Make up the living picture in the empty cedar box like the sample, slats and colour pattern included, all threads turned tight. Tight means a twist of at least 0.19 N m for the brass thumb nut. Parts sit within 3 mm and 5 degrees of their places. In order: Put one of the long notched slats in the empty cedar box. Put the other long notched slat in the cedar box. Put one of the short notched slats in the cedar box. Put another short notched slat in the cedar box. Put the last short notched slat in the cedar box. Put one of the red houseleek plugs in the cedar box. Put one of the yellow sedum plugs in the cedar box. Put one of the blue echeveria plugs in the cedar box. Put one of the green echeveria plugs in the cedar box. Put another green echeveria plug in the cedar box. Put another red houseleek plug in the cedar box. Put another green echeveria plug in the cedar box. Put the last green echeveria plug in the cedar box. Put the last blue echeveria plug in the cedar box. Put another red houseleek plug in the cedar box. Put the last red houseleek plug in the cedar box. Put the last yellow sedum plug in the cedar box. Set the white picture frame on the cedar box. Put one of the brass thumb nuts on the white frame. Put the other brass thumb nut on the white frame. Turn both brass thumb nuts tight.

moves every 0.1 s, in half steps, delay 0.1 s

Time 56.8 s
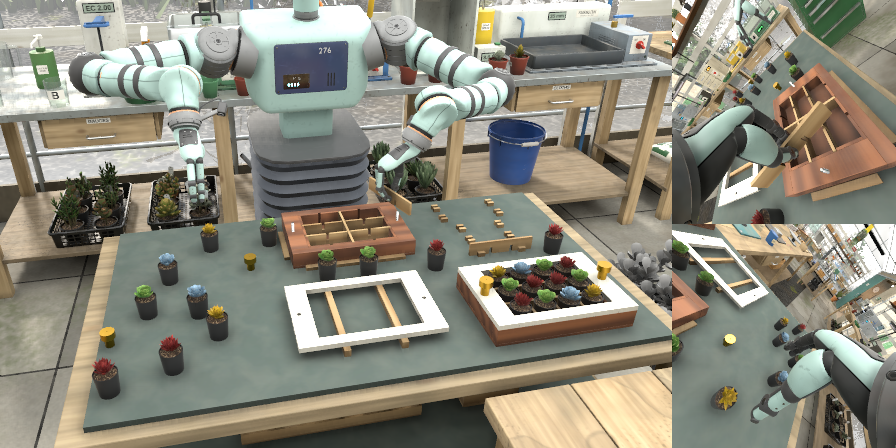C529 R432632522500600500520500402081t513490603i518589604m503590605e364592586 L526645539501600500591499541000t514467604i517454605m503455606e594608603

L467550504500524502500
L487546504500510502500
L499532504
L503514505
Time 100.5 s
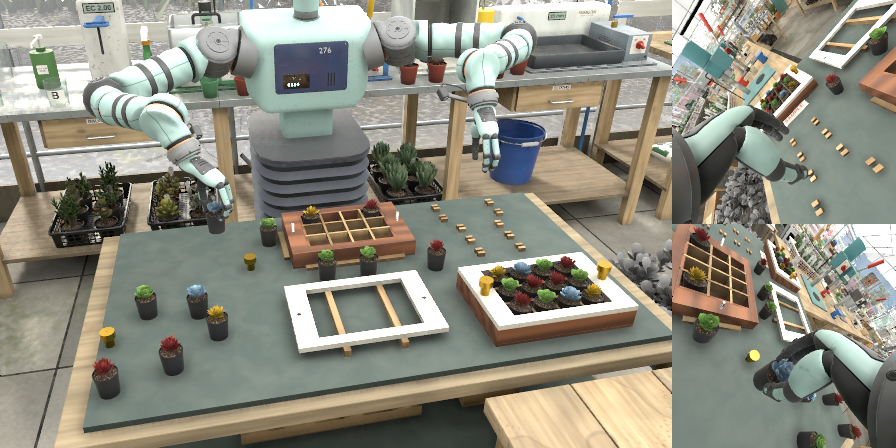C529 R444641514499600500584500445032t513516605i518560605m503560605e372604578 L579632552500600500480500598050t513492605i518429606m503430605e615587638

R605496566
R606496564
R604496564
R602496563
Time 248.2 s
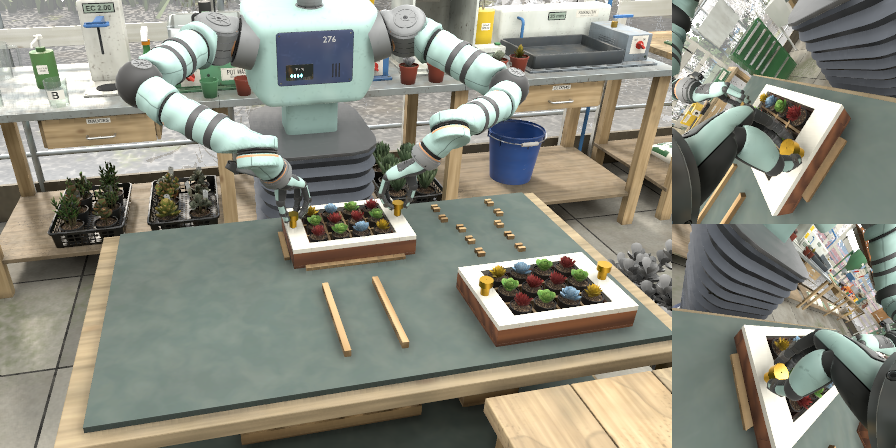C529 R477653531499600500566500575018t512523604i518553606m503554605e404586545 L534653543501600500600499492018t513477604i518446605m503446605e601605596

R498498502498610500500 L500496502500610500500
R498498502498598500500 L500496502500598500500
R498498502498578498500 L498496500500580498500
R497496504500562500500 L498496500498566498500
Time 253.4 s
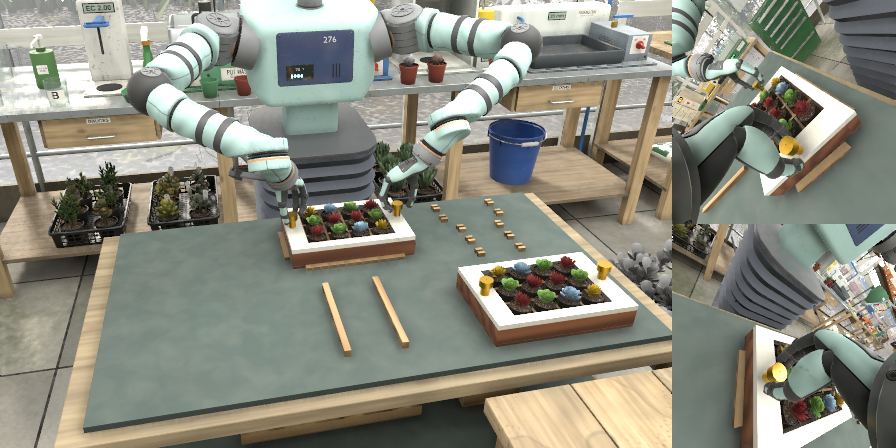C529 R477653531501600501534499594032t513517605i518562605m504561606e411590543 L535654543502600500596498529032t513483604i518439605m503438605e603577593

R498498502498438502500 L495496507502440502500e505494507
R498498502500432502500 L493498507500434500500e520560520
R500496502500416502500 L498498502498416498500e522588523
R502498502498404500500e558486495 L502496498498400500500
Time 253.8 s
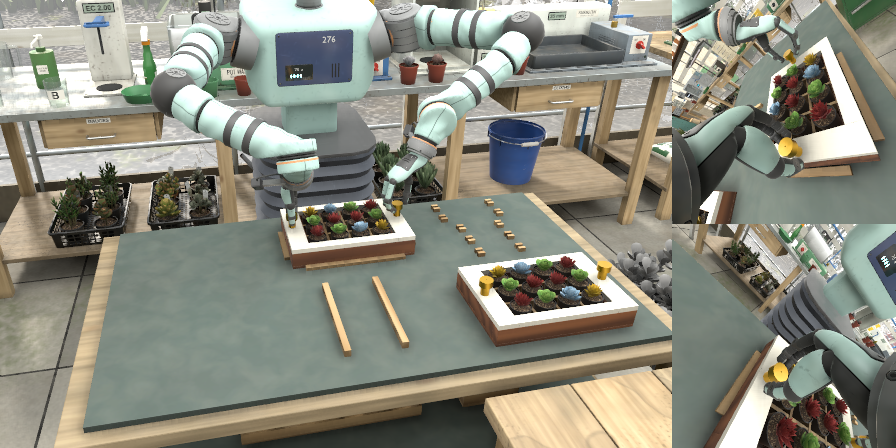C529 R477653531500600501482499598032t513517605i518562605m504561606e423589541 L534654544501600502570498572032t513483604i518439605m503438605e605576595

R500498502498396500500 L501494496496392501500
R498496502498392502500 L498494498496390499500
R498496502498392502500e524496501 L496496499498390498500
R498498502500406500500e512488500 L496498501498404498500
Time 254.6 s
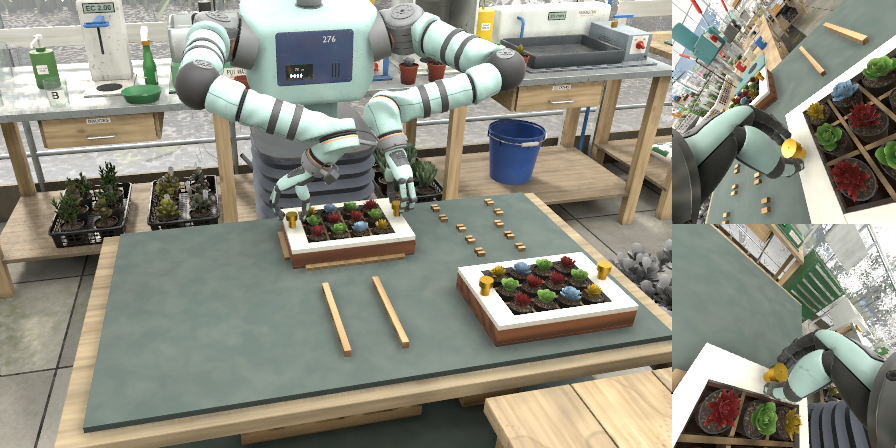C529 R477653531500600500401500516032t513517605i518562605m504561606e434585540 L534653543499600500455500589032t513483604i518439605m503438605e594591584

hold
hold
hold
R500496502
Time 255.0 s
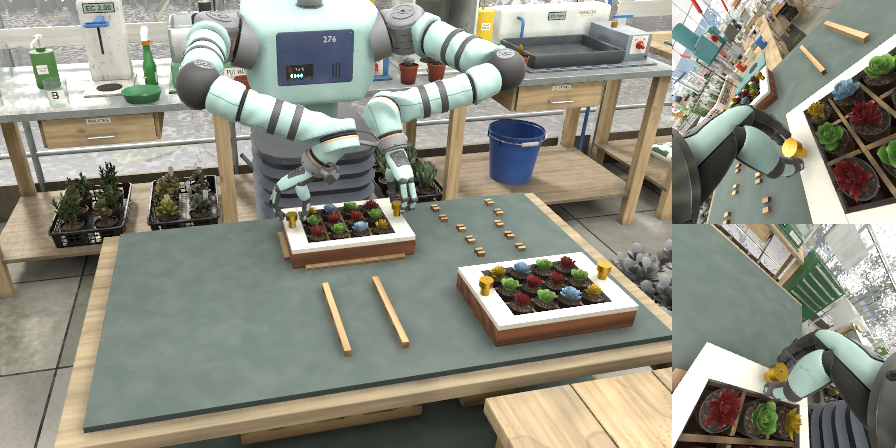C529 R477654531500600500401500516032t513517605i518562605m504561606e434586540 L534653543500600500455500589032t513483604i518439605m503438605e593591584

L498498502
L496498501
hold
hold
Rt500503500i500499500m500498500 Lt500499500i500501500m500501500
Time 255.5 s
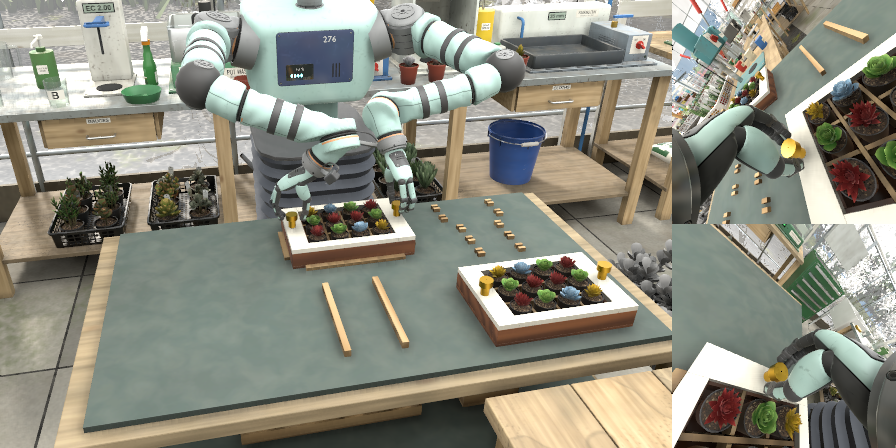C529 R477653531500600500401500516032t513517605i518562605m504561606e434585540 L534653543500600500455500589032t513483604i518439605m503438605e593591583

Rt500507500i500495500m500494500 Lt500495500i500505500m500505500
hold
Rt500506500i500495500m500494500 Lt500495500i500505500m500505500
Rt500505500i500495500m500494500 Lt500498500i500505500m500505500
Rt500501499i500499499m500499499 Lt500501500i500505500m500505500
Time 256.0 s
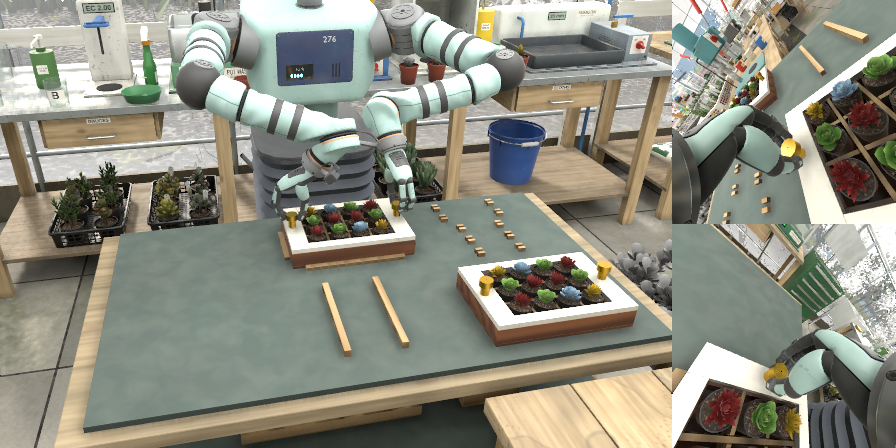C529 R477653531500600500401500516022t513523605i518558605m504556606e434586540 L534653543500600500455500589024t513479604i518443605m503443605e593591583

Rt500506498i500497499m500498499 Li499500500m500505500
Rt501510497i500494498m500497498 Li500499500m500506500
Rt501512497i500493499 Lt500497499i500503499m501501499
Rt501511497m500496498 Lt501492499i500506499m501501499
R497496504500502500500 Li500506499
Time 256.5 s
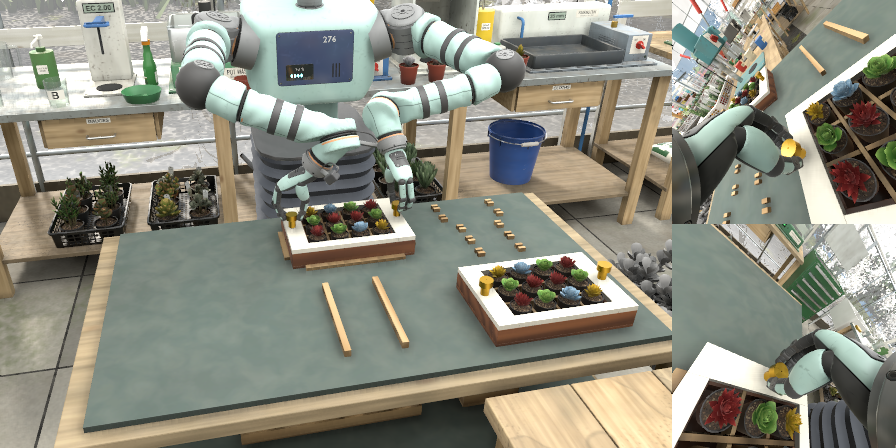C529 R477653531500600500401500516019t513524604i518556605m504555605e434586540 L534653543500600500455500589020t513479604i518445605m503448606e593591583

R497498504500534500500i499493498 L497498504500532500500t500492499i500506499m500503499
R497498504500578500500 L497498504502578500500
R499496504500602500500 L499498504502602500500i499507498e563482561
R499496504500608500500 L499498504500610502500t501492498m500504498
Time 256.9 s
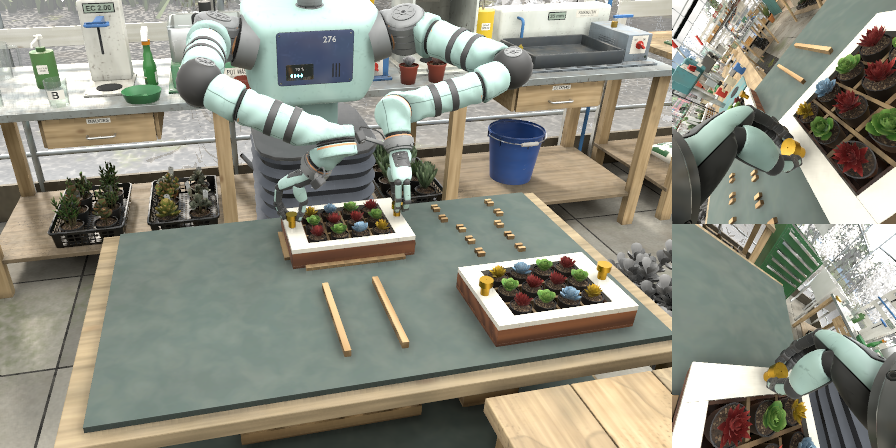C529 R477653531500600500415500552018t513524604i518556605m504554605e434584540 L534653543500600501491499600019t513478605i518445606m503448606e598591588

R497496504500608500500 L499498506500610502500t501491497i499509497
R497496504500606500500 L498500508500608500500e514440513
R498496502500596500500 L499498506502598502500e491424486
R500498502500580498500 L500496502502580502500i500510497
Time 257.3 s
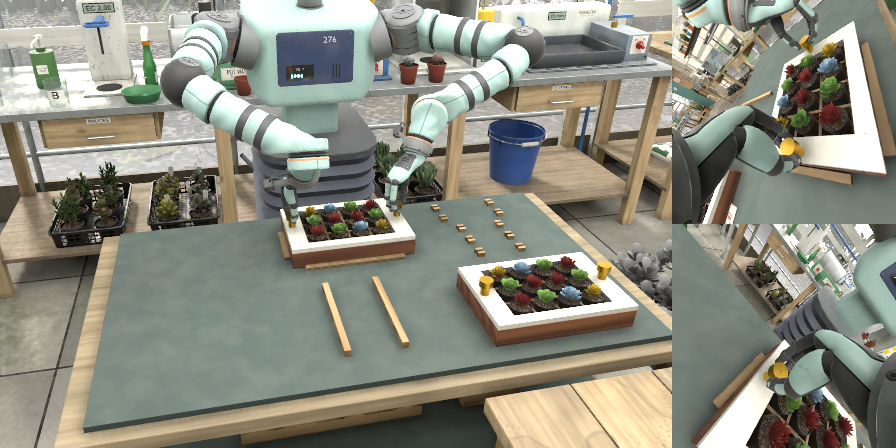C529 R477653531499600500471500596018t513524604i518556605m503554605e427584540 L534654543501600501560499580018t513477604i517445606m503448605e606582597

R499496504498572500500e445516510 L500498500500570502500e493502486
R499496504498578500500 L502498502500578500500e499552496
R502498502500594500500 L501496504500598500500
R502498502500604500500 L501496504500610502500
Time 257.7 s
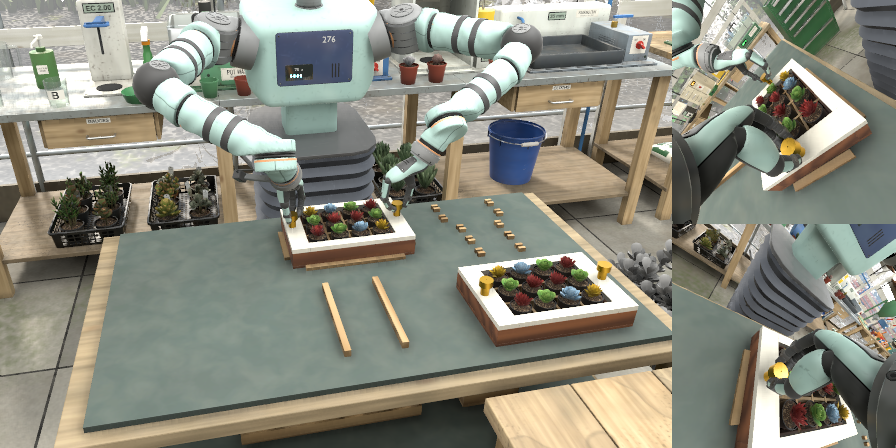C529 R477654531499600500540500592018t513524604i518556605m503554605e413586542 L534654543501600501597499524018t513477604i518445605m503448605e604580594

R500496502498608498500 L501496504500612502500
R499498504498610498500e433470528 L499496504500610500500
R498498502498610500500 L499496504500610500500
R500498502500596500500 L502496502500598500500
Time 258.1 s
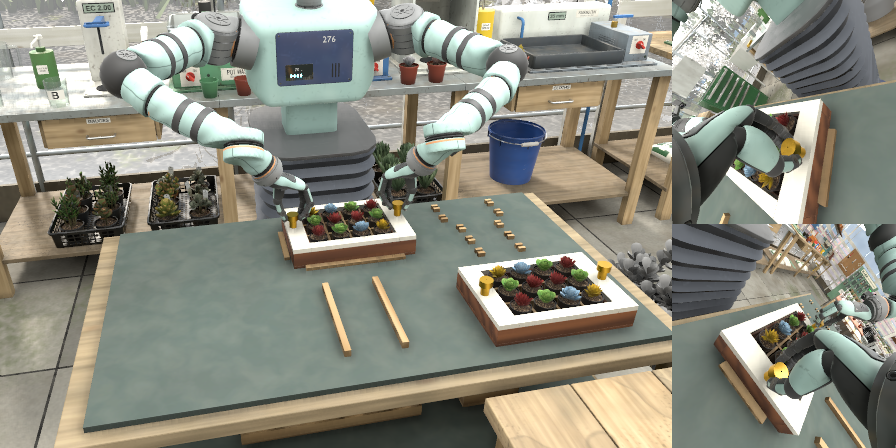C529 R477654531499600500595501532018t513524604i518556605m503555605e396582548 L533654543500600500582500443018t513478604i518446605m503449605e595589585

R500498502500574498500 L502496502500576498500e443494458
R499498504500560500500 L502496500498560498500t500492499i499508498m501502500
R501498506500554500500e491504504 L504496501498556498500t500493499i499506498m500501500
R503498507500566502500e465572513 L504496501498568498500i499507498
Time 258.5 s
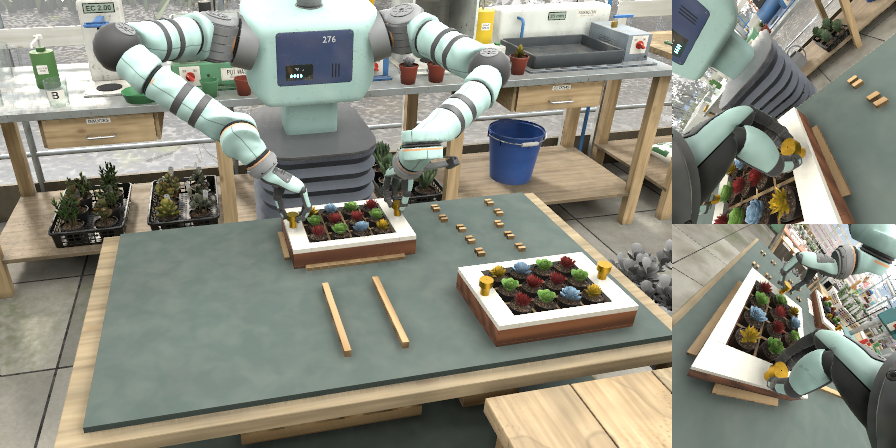C529 R477654531500600501597500477018t513525604i518556605m503555605e395569549 L534654543499600500538500408018t513477604i518445606m503448605e583589576

R500498502500590502500e471596513 L500496502500588498500t500494499m500502499
R498498498498606500500 L500496502500602498500i500508498m501503499
R498498498496610499500 L502498502498608500500t500493498i500509498e457490479
R500498498498610502500 L502498500498608500500t500491498i500509497
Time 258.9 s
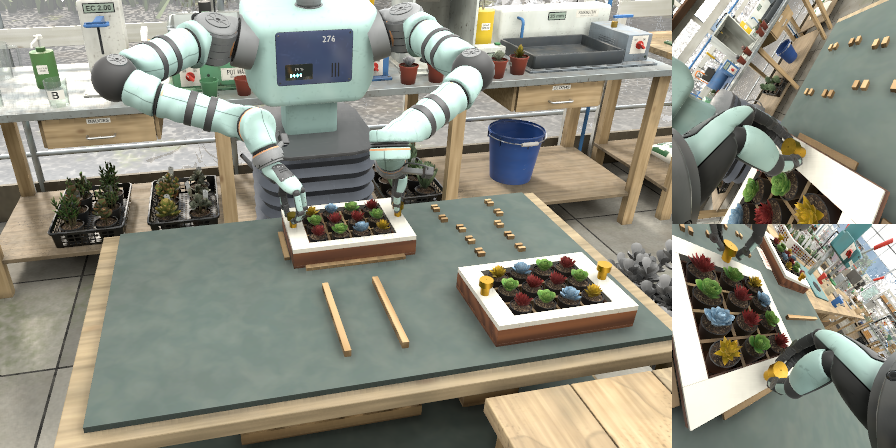C529 R477654531500600501560501420018t513525604i518556605m503554605e391585551 L534654543500600500471500404018t513478604i518445606m503448605e573588571

R502496500500612502500 L502496500500608498500i500510497m500503499e481494492
R502496498498586502500m500499500 L500496498500584498500e491488496
R502496500498540502500 L500496500500540500500t500490498
R500496502
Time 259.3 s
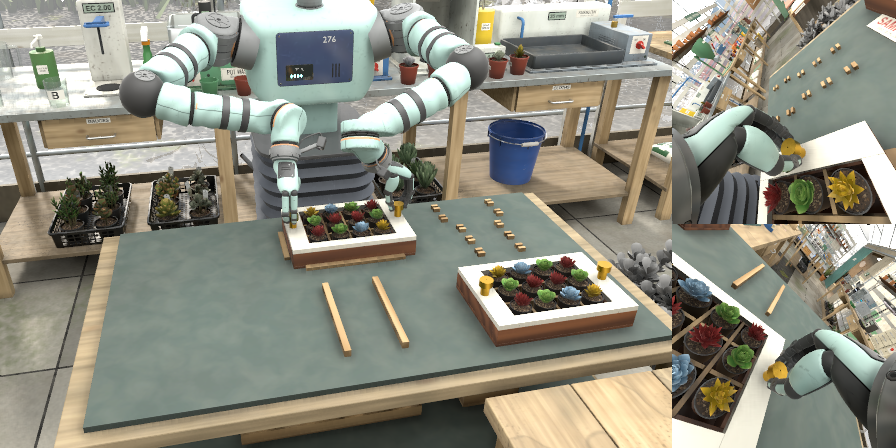C529 R477654531501600500499500400018t512524604i518556605m503554604e405591545 L534654543500600500419500442018t513477604i518446606m503448605e569586569

hold
Rt503508498i500495498m500499500
Rt501504499i500497499 Lt500495499i499505499m500501500
Rt499500500i499500500m500500499 Lt500500499i499500500m500501500
Rt500499500i500501500m500501500 Lt500501500i500499500m500499500
Rt500499500i500502500m500502500 Lt500502500i500499500m500498500
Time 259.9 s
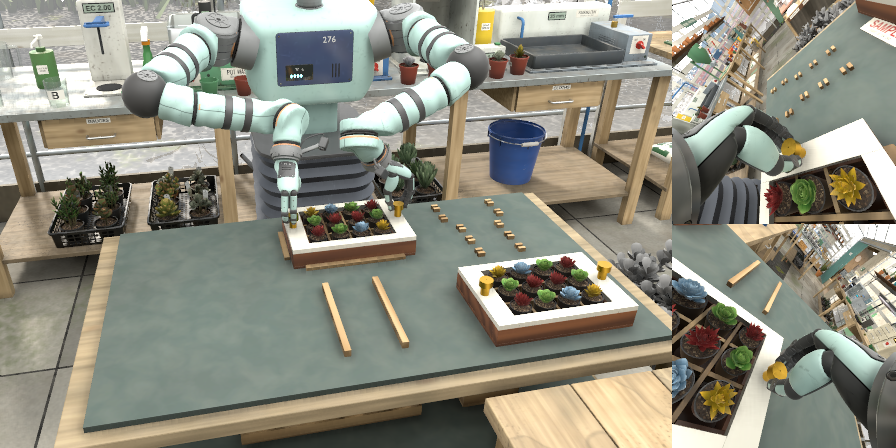C529 R477654531501600500495500400020t511523604i518556605m503554605e406591544 L534653543500600500416500446020t512478604i518445606m503448606e569585569

Rt500498500i500502500m500503500 Lt500502500i501498499m500497499
Rt500498500i500503500m500504500 L500498502t500503500i500498500m500497500
Rt501496500i500503500m500505500 Lt500504500i500495500m500492500
Lt500502500m500494500
hold
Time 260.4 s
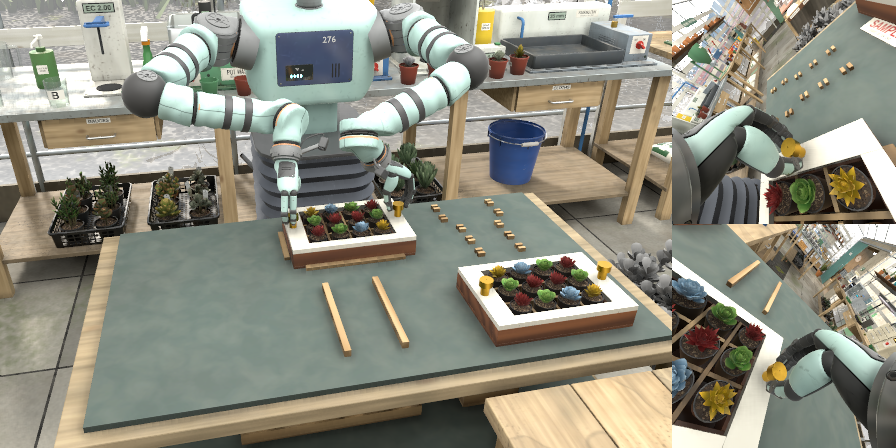C529 R477654531500600500495500400025t511521604i518559605m503558605e406591544 L534653543500600500416500445025t512481604i518442606m503444605e569585569

Lt501500500
R502498502500476500500 L501498504498476500500
R502498502500432500500e443494521 L501498504498432500500i499500500
R499498504500400500500 L500496502500400500500
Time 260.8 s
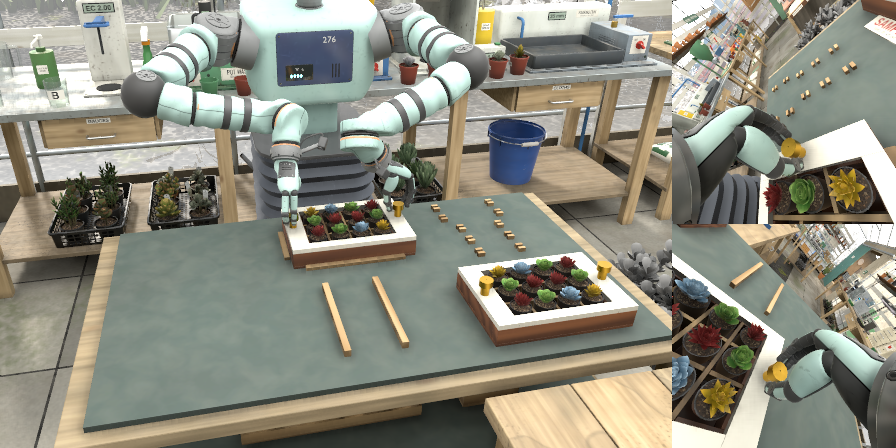C529 R477654531500600500502500400030t512518604i518561605m503561605e404591545 L534654543500600500420500439031t513483604i518439606m503439605e569585569

R497496504500390500500 L498496502500392500500
R499498504500392498500e448458524 L500496502500394500500
R501498504500396498500 L504496503500400500500
R502496502500404498500e505432497 L504498503500408502500
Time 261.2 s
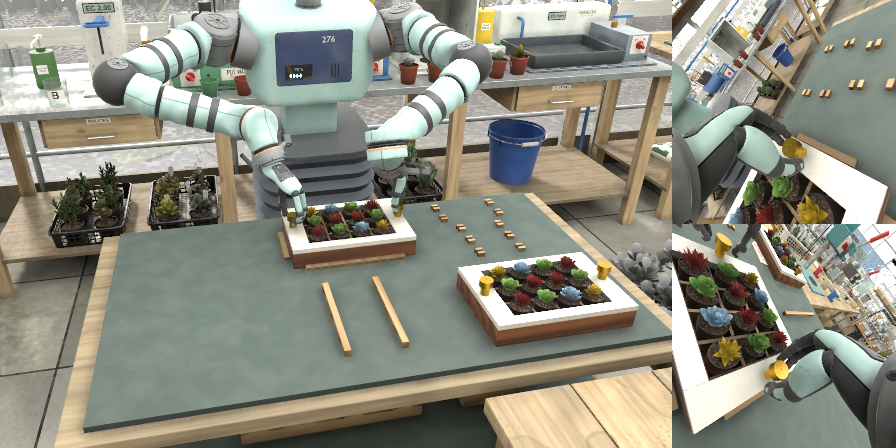C529 R477654531499600501564501423030t512518604i518561605m503561605e390585551 L533654543501600500477500403031t513483604i517439606m503439605e572584570

R502494500500420498500 L504498503500420502500
R500494498500432498500e520470490 L504498503500430502500
R500496498500432500500e505528495 L501498504500432500500e549516530
R500496500500416500500 L499496504500418500500
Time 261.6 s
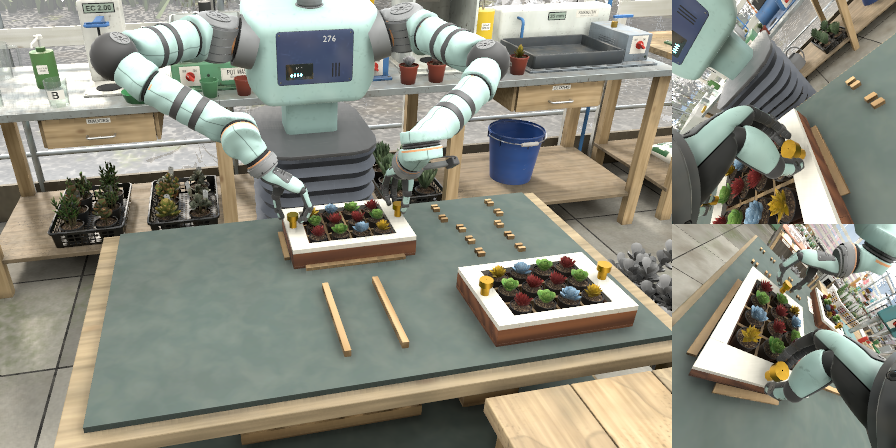C529 R477654531499600501599501486031t512518604i518561605m503561605e392574550 L534654543500600500548500412031t513483604i517439606m503439605e583584575

R499496504500398498500 L500498502498402500500
R503494507501390496500 L500498502498394500500
R503496505502390498500 L501498504500392502500e559476554
R501498504500390500500 L504498503498390502500
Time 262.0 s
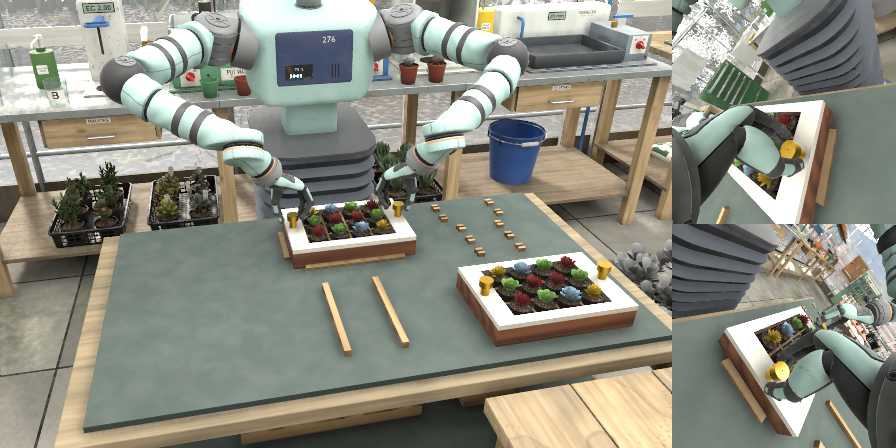C529 R477654531500600500584500555031t512518604i518561605m503561605e397586547 L533654543502600500594499465031t513483604i517439606m503439605e596585585

R500498502500392500500 L502498502498392500500
R500496502500410502500e582498479 L497496504498412500500e502432509
R500496502498432502500 L497494504498434502500
R496498501498444502500 L495496505500444502500e493474496
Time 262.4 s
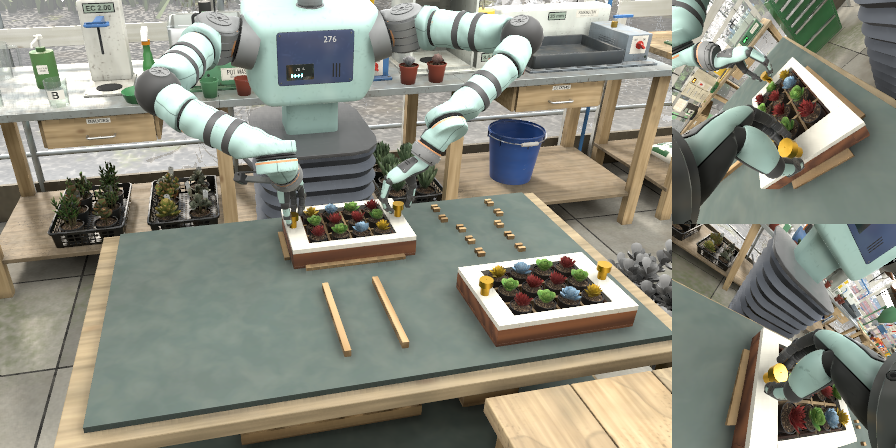C529 R477653531501600501521499598031t512518604i518561605m503561605e415589542 L534654543501600500591499541031t513483604i517439606m503439605e602573592

R498498502498444502500 L493498505502446500500e516534513
R500498502498426502500 L497498504500428500500e528586526
R502496502500408502500 L502496500498404500500
R502496502500398502500e555488499 L503496496496392499500
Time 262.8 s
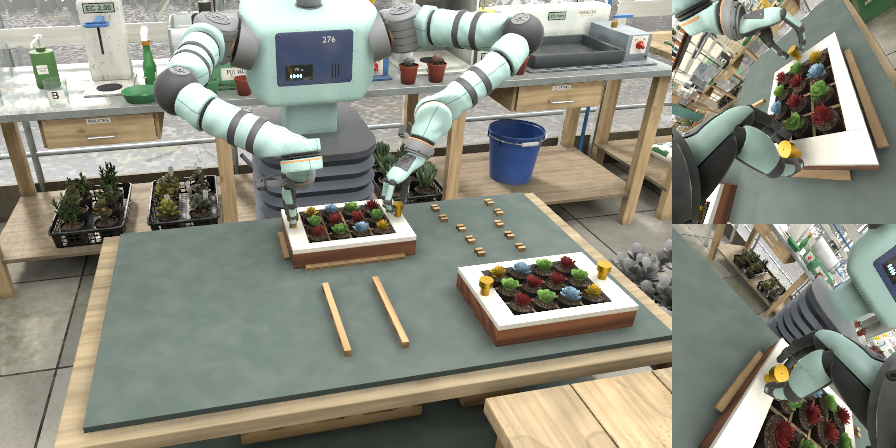C529 R477654531501600500473500596031t512518604i518561605m503561605e425588541 L533654544501600502563498578031t513483604i517439606m503439605e605577595

R498498502498392500500 L498494498496390499500
R496498501498390500500 L496496499498390500500
R496498501498394500500e512496500 L496498499498392498500
R498498502500430502500 L498496502498428498500
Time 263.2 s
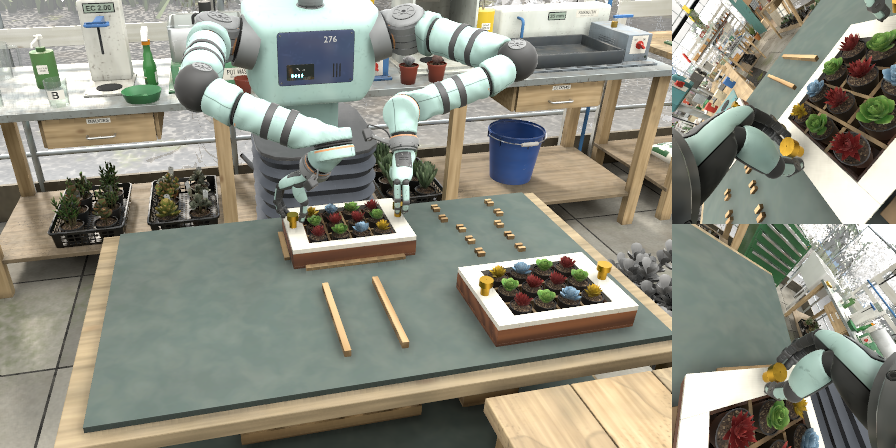C529 R477654531500600500411500546031t512518604i518561605m503561605e433587541 L534654543499600501486499599031t513483604i517439606m503439605e599588589

R500496502500474502500 L498496502498472498500
L500498502
hold
Rt500503500i500499500m500499500 Lt500498500i500503500m500502500
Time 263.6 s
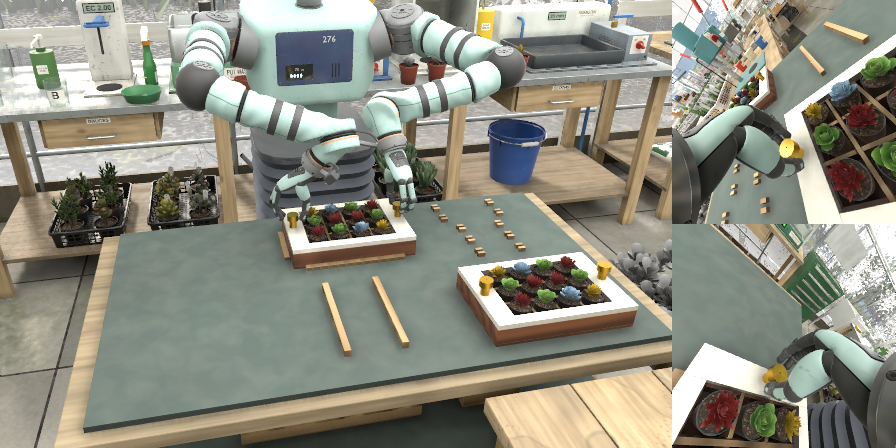C529 R477653531499600500401499516031t512518604i518561605m503561605e434586540 L534653543499600499455500589031t513483604i517439606m503439605e593590583

R498498502t500506500i500496500m500496500 Lt500495500i500506500m500505500
Li500507500
Rt500505500i500496500m500496500 Lt500496500i500507500m500505500
Rt501500500i500496500m500496501 Lt500496500i500502499m500505500
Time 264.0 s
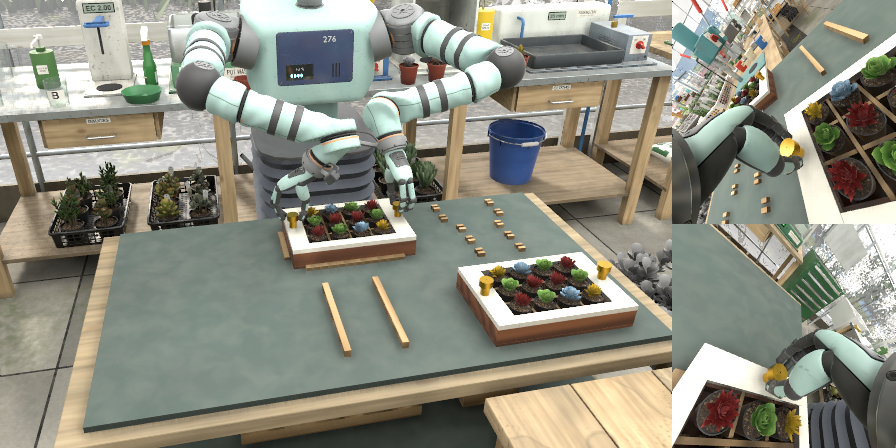C529 R477654531499600500401499516024t512521605i518558605m503558605e434586541 L534653543499600500455500589024t513479604i517443606m503443605e593589583

Ri500496500m500496500 Lt500496500i500501499m500505500
Ri500495500m500495500 Lt500499500i500505499m500501500
Ri500501500m500495500 Lt500496499i500508499m501501499
Rt500502500i500499500m500499500 Lt500492498i500511498m501503498
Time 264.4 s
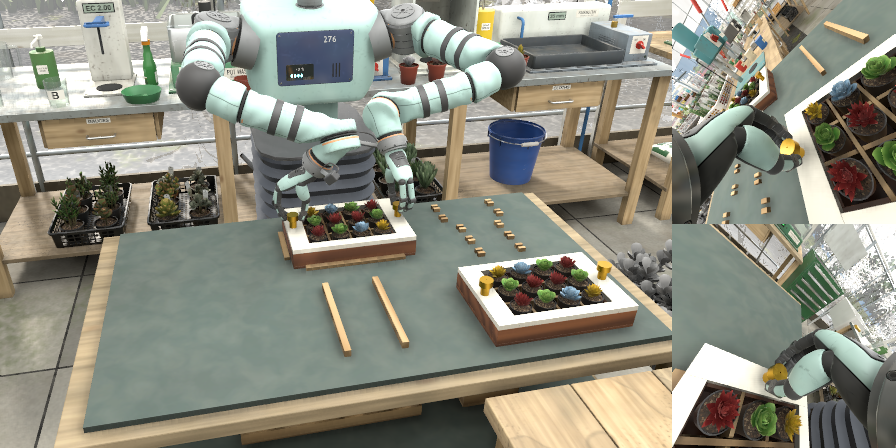C529 R477654531499600500401499517021t513520605i518554606m503553605e434586540 L534653543499600500455500589020t513477605i518443606m503446606e593589583

Rt500507499i500497499 Lt501490497i500511497m501504498
Rt501511498i500494499m500499499
Rt501509498m500498499
R498498502500502500500t501509498i499494499m500496499 L497496504500502500500
R497498504500536500500i499494498 L497498504502536500500
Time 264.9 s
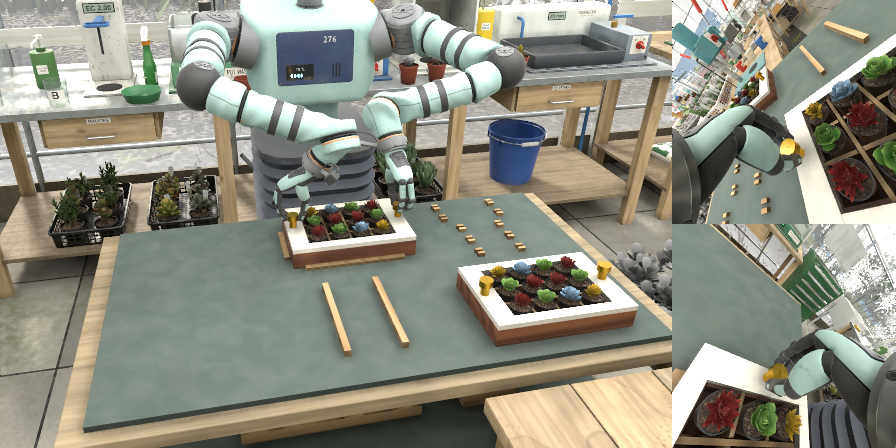C529 R477654531499600500401499517019t513522605i518554606m503553605e434586541 L534654543499600500455500589019t513477604i519445606m504446605e593589583

R497498504500580500500 L497498504502582500500
R499498504500604500500t501511497i500494498 L499498506500606500500
R500496502498610500500t501512497i500493498m501497498 L499498506500612500500
R498496502498608500500t501513497 L499498506500610500500e530456534
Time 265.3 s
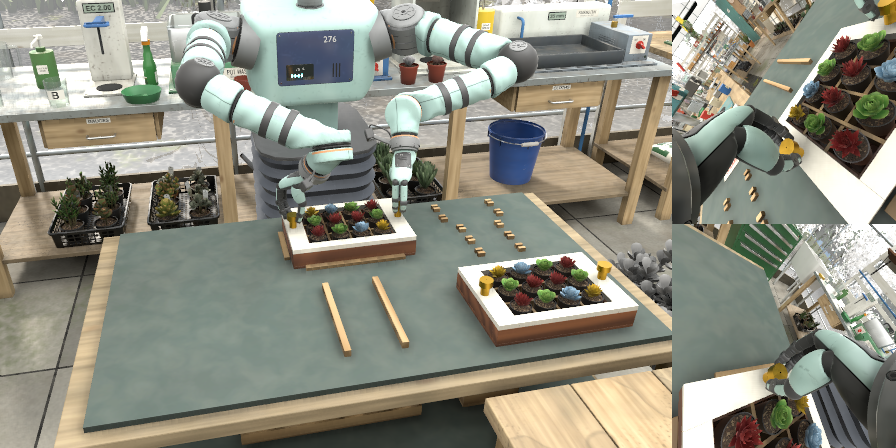C529 R477654531499600500429499570018t513522605i518553605m503552606e434584540 L534654543500600501514499599018t513476604i519446606m504446605e602589592

R496498501500604498500t501512497i499492498m501496498 L497500506502608502500
R496498501500592498500t502512497 L497498506502596502500e489424486
R498496502500576500500m500495498 L500496502500578502500
R498496502500568500500 L500496498498566502500e490498488
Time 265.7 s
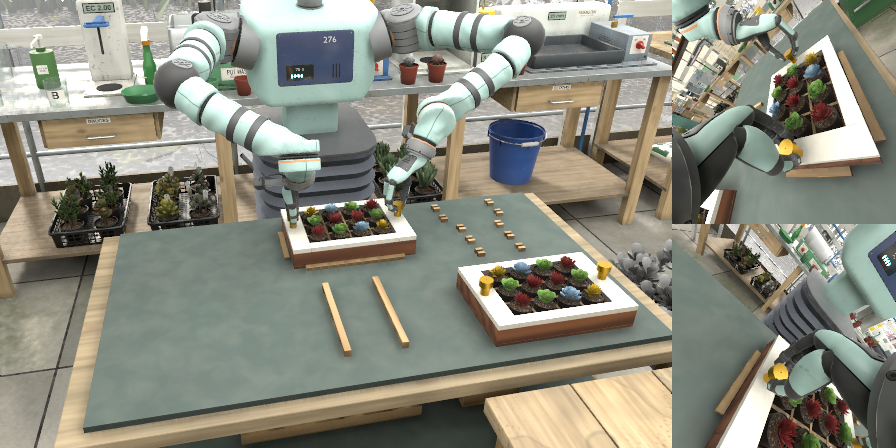C529 R477654531499600500488500599018t511523604i518553606m504553605e423585540 L534654544501600502574498568018t512476604i519446606m504445605e605576595

R498498502498574498500e438514512 L500498498498574500500e502554498
R499498504498590498500 L500498502500594500500
R498496502500604500500 L499496504502608502500
R498498502500608500500 L500496502502610502500
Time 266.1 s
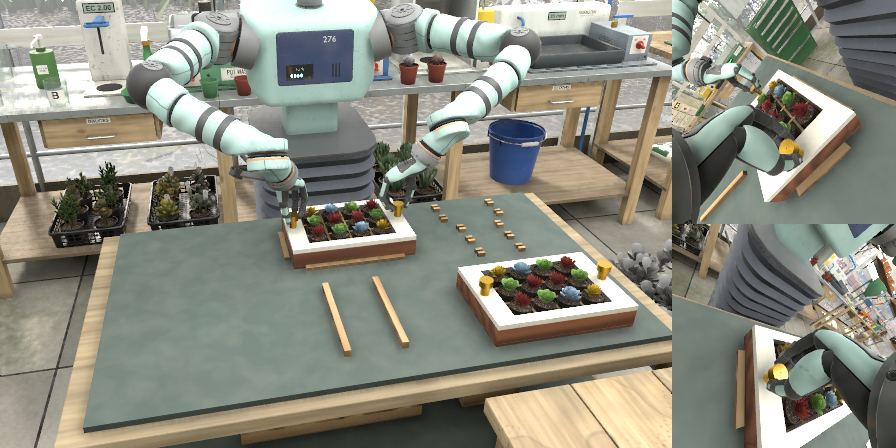C529 R477654531499600500556500583018t512522605i518553606m503552605e409586543 L534654543501600500600499505018t514477604i519446606m504446605e603581592

R498498502498608500500t504512497e429472529 L500496502500612502500
R496498501498610500500 L500496502500612500500
R496498501498600500500e475436513 L498496502500602500500e427504445
R497498504498580498500 L498496502498582498500
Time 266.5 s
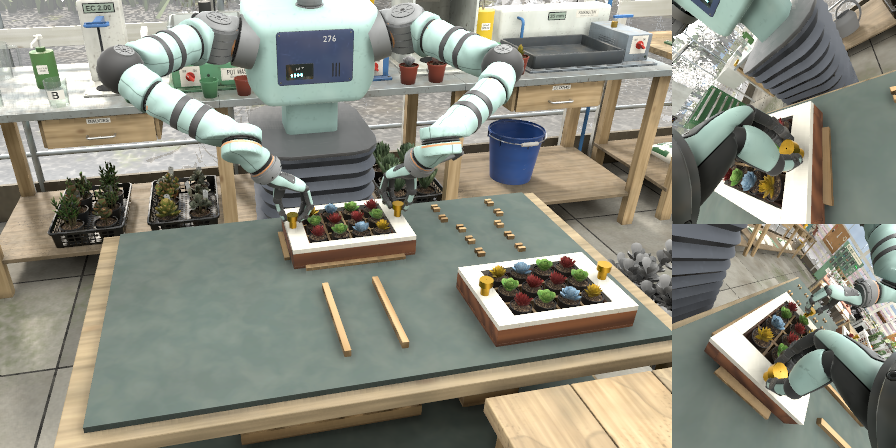C529 R477654531498600501599501514018t514523604i518554606m503553605e394580548 L534654543499600500571501430018t514477604i519447606m504446605e591588581

R497498505498562498500t501511497e502460502 L500496502498566498500
R498498508500556500500e484514507 L500496502500562498500
R500498508500570502500e467574514 L500496502498574498500
R499498506498592502500e475592511 L500496502498592498500
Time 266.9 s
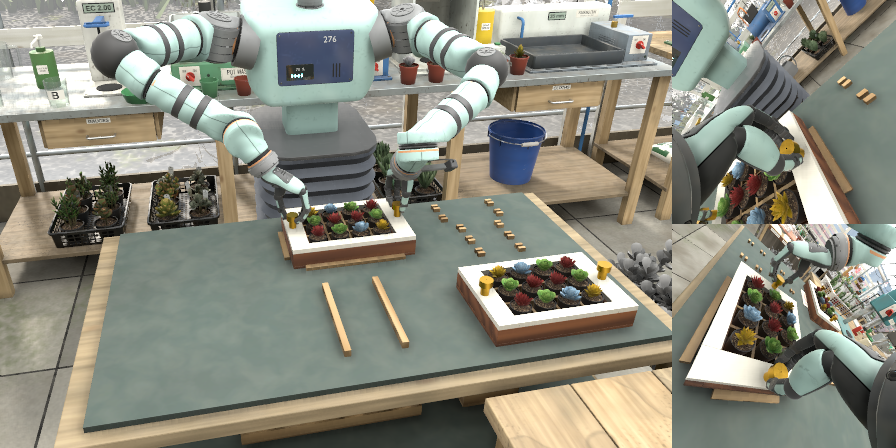C529 R477654531499600501594501465018t513523604i518554606m503553605e392573550 L534654543499600500526501404018t515477604i519447606m504446605e581588574

R498498502496606499500 L500496502498604498500e446492475
R500498502496610499500 L500496502498610498500
R500496502498610500500 L500496500498612498500
R500496502498610502500 L500496500498612498500e487502495
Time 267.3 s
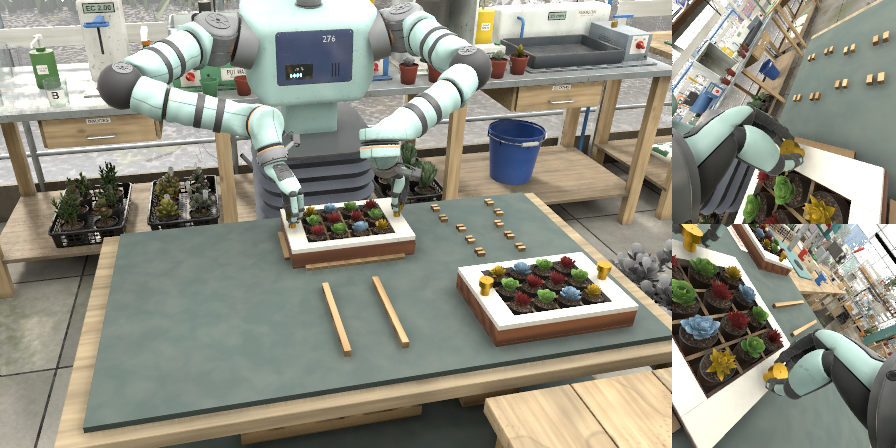C529 R477654531501600501540501408018t513523604i518554606m503552605e393588550 L534654543500600500451500413018t515477604i519447606m504447605e571586570

R502496502497580504500 L500496500498582498500
R502496502495534503500 L500496500500536498500
L500496502500510500500
L500496502498502500500
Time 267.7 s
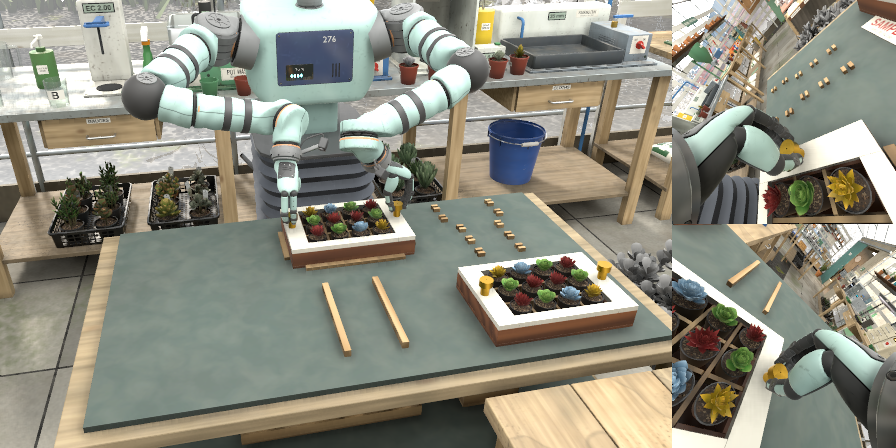C529 R477654531501600500494500400018t513522604i518553606m503552605e405593545 L534654543500600501416500445018t515477604i519447606m504446605e569587569

hold
R502496502500500500500 Lt498489497i499507498
hold
L502496502
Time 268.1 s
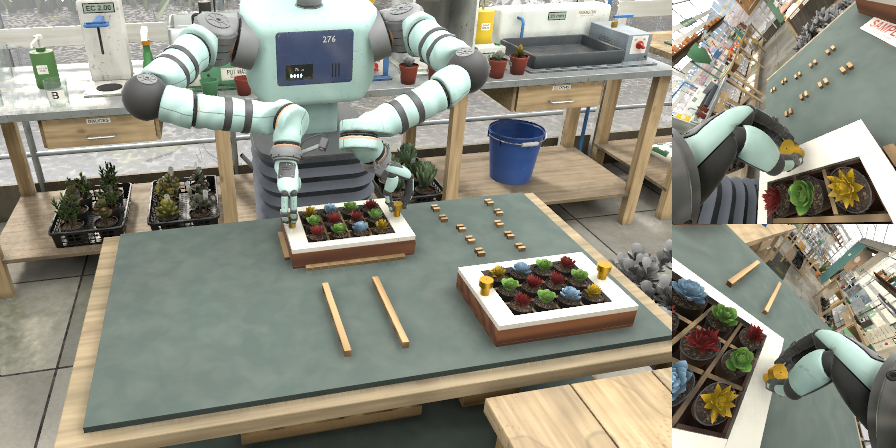C529 R477654531501600500494500400018t513522604i518553606m503552605e406593545 L534654543500600500416500445018t514477604i518447606m504446605e570587569

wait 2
Rt501508498i500494498m500497499 Lt499493498i499505498m500502499
Rt500502500i500498500m500499500 Lt500498500i500502500m500501500
Rt500499500i500501500m500501500 Lt500501500i500499500m500499500
Rt500499500i500502500m500502500 Lt500501500i500499500m500498500
Rt500499500i500502500m500502500 L502496502t500502500i500498500m500498500
Rt500498500i500503500m500503500 Lt500502500i500497500m500497500
Rt500495500i500507500m500507500 Lt500505500i500493500m500495500
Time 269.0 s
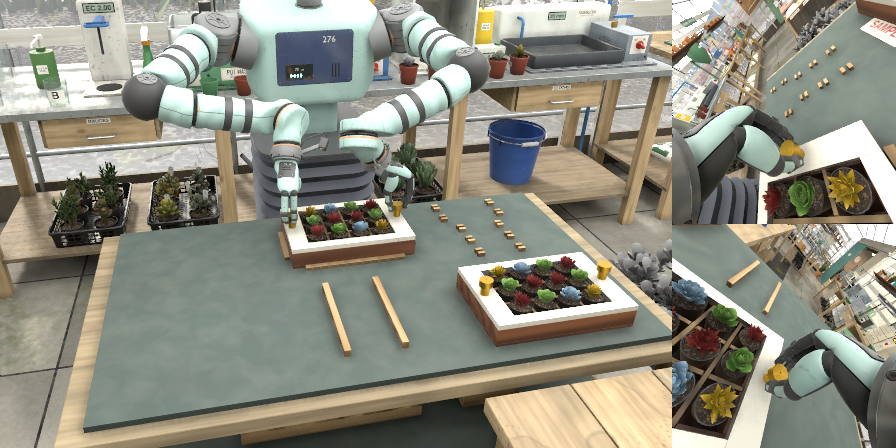C529 R477654531500600500495500400022t513520605i518555606m503554605e406593545 L534654543500600500416500445022t514480604i518445606m504444605e570587569

Rt500496500i500506500 Lt499504500
Rt500499500 Lt499502500m500497500
Ri500501500 Lt499500500
R500498502500490500500 L500496502500490500500t499499500i500500499
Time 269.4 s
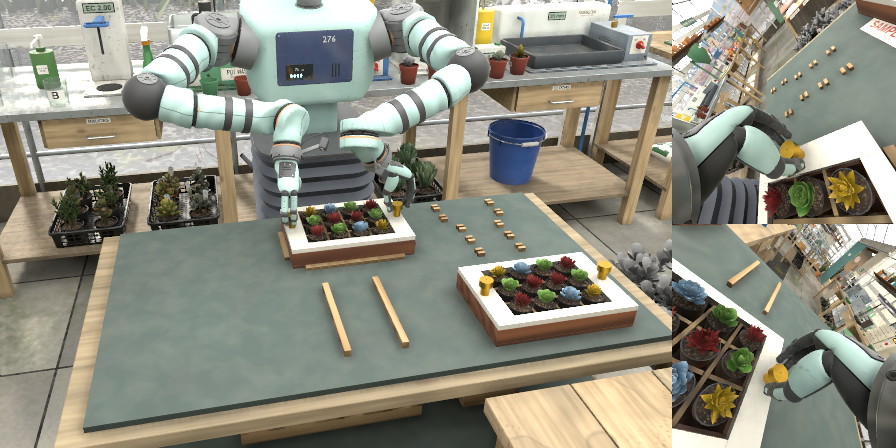C529 R477654531500600500495500400032t512517605i518562606m503561605e406593545 L534654543500600500416500446032t513483604i518439606m504440605e570587569

R500498502502450500500e456494516 L502498502500450500500
R500498502502410500500 L502498502500410500500
R499496504500392500500 L500496502500394500500
R499496504498388498500e437462528 L499496504500392500500
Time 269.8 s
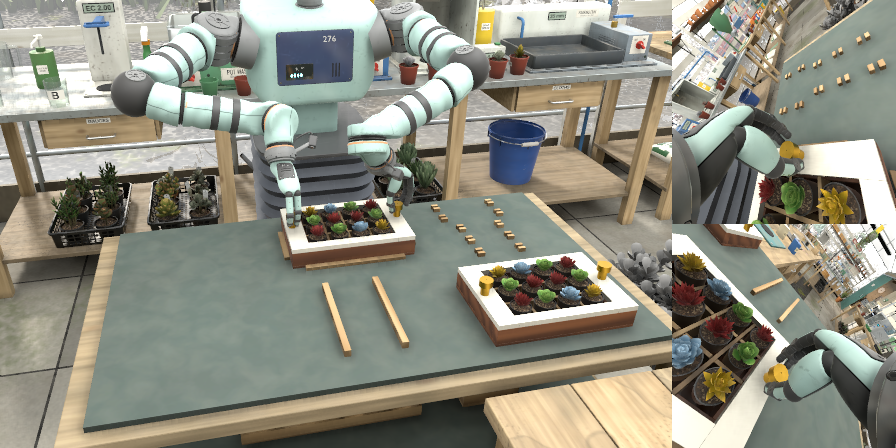C529 R477654531499600501530501405031t512517605i518562606m503561605e398591548 L534654543500600500441500419031t513483604i518439605m504439605e570585569

R499496504500390498500 L501498504500392500500
R501496504502394498500e494432501 L504498503500396502500
R502494500500410498500 L504496503498412502500
R503492496498426498500 L504498503500426500500
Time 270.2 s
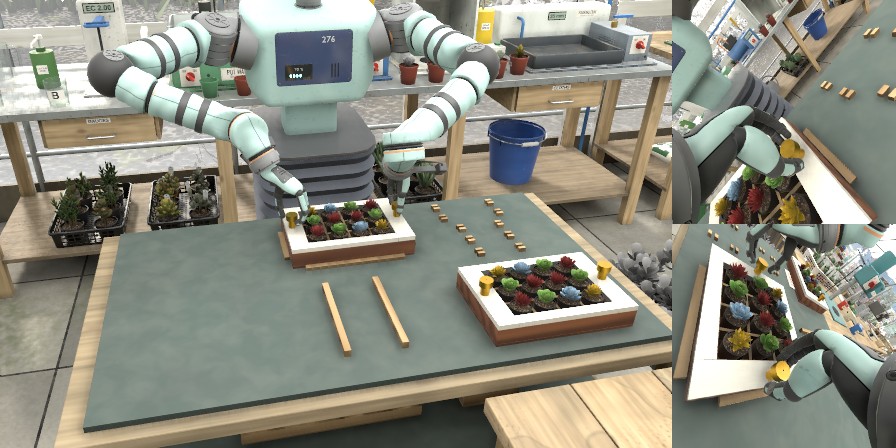C529 R476655532498600501586502449031t512517605i518562606m503561605e389580551 L534654543501600500509500400031t513483604i518439605m504439605e578585572

R500494498500432498500e509516494 L501498504500430500500
R500496500500418500500 L499498504500418500500e554496535
R499496504500400498500 L498496502500402502500
R501496504503390496500 L500498502498394502500e567486554
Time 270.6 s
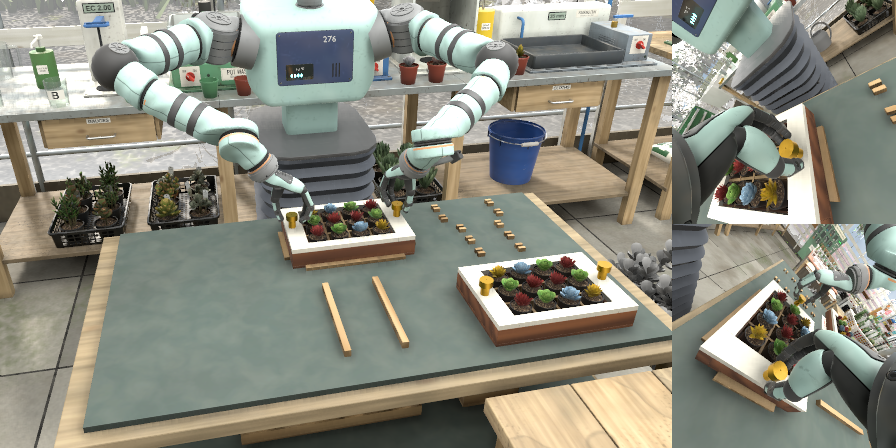C529 R477654531498600500600502505031t512517605i518562606m503561605e392581550 L534654543501600500564499423031t513483604i518439605m504439605e589585579

R503496505502388498500 L503498505498392500500
R503496505500390500500 L503498505500390500500
R502496502498392500500 L502498502498392500500e525440529
R500498502500412502500 L498496502498414502500
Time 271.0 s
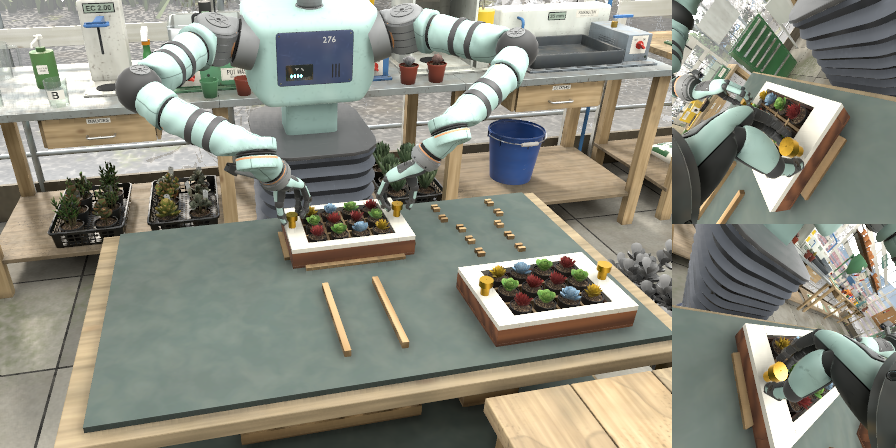C529 R477654531500600501556499583031t512517605i518562606m503561605e406589544 L534654543502600501600498505031t513483604i518439605m504439605e601580590

R498498502500438502500 L495494503498438502500
R496496501498450502500 L495496503500450502500
R496496501498454502500 L495496505500456502500e500494502
R500498502500452502500 L495498505500452500500e530552522
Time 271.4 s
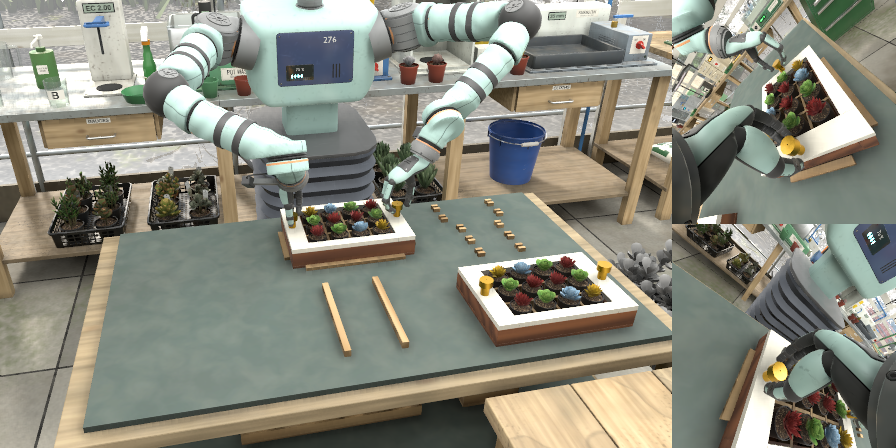C529 R477654531500600501505499600031t512517605i518562606m503561605e418590541 L534654543500600501583499555031t513483604i518439605m504439605e599565590

R502498502498430502500 L500498502500430498500
R502498502498408500500 L504498501498406500500
R500496502500396500500e553484498 L502494498496392501500
R498496502500392502500 L498494498498388500500
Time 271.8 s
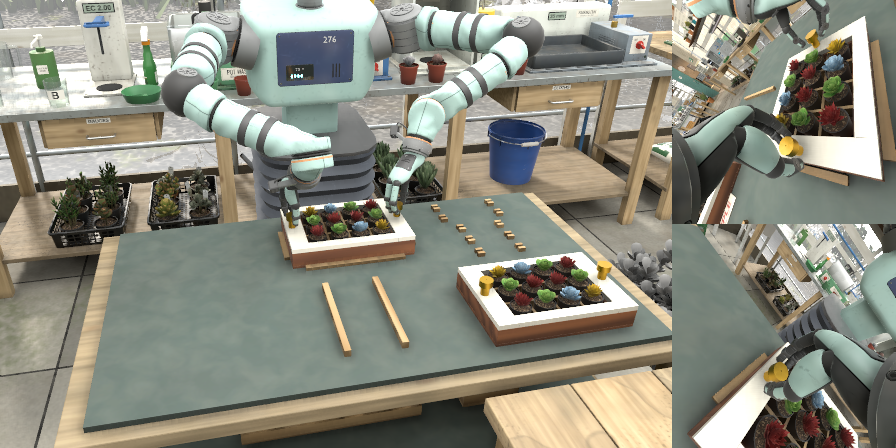C529 R477654531500600500453500589031t512517605i518562606m503561605e428589541 L534654544500600502545498589031t513483604i518439605m504439605e604578594

R496498501498390500500 L494496499498390500500
R498498502498396500500e510490500 L494496501498396498500
R500498502500434500500 L496496501498432498500
R500496502500476500500
